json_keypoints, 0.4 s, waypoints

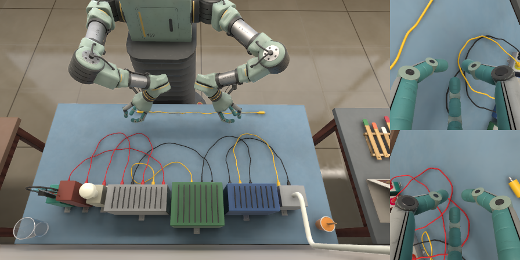R 399 -145 88, 22 -65 -73, -23 69 -69, 24, tips 0 -20 146, 17 10 147, -17 10 147. L 397 345 86, 24 63 -73, 26 68 68, 24, tips 0 20 147, 17 -10 147, -17 -10 146. Base. Camera 914 150 1007, -44 1 -90, 0 100 1
{"right": {"points": [371.9, -67.1, 175.1, 403.7, -160.1, 102.9, 393.6, -130.1, 73.0], "thumb": [0.0, -19.7, 146.5], "index": [17.3, 9.6, 146.5], "middle": [-17.3, 9.6, 146.7]}, "left": {"points": [368.1, 268.5, 173.5, 403.2, 359.7, 100.4, 391.7, 329.7, 70.6], "thumb": [0.0, 19.6, 146.6], "index": [17.5, -10.0, 146.5], "middle": [-17.2, -10.1, 146.2]}, "base": [0.0, 0.0, 0.000]}

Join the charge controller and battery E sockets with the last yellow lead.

{"right": {"points": [328.3, 0.0, 133.7, 328.0, -97.8, 60.9, 328.1, -66.3, 31.3], "thumb": [0.0, -20.2, 147.1], "index": [16.6, 9.5, 146.6], "middle": [-17.5, 9.7, 146.7]}, "left": {"points": [325.9, 366.3, 131.8, 325.6, 463.9, 58.6, 325.5, 431.7, 28.8], "thumb": [0.0, 20.1, 146.4], "index": [17.2, -9.8, 146.4], "middle": [-17.1, -10.0, 146.2]}, "base": [0.2, 0.0, 0.000]}
